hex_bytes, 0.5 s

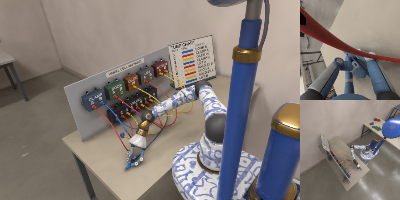R -170 800 735, -41 70 -59, 40 72 57, 14, tips 0 28 100, 6 0 142, -12 2 144. Base. Camera 814, -5 51 86, 100 9 0

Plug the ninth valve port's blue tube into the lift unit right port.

7C67DE7C4800800800EBD80080181281181A80E7FC80F80B800800800
